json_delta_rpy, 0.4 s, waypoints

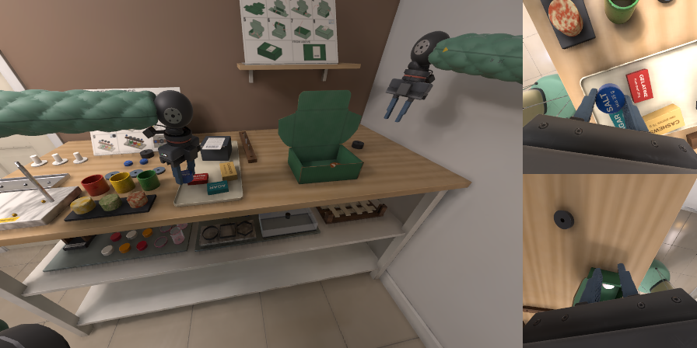R 891 -332 1043, -3 12 -99, -69 -72 -6, 29. L 544 347 918, 2 13 -99, 98 -18 0, 45. Base. Camera 147 19 1238, 81 17 -57, 20 -98 0

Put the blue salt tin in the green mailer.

{"right": {"position": {"x": 0.0, "y": 0.6, "z": 0.2}}, "left": {"position": {"x": 10.1, "y": -19.4, "z": 17.4}, "rotation": {"roll": -0.1, "pitch": 0.1, "yaw": -2.5}, "grip": 0.39}}
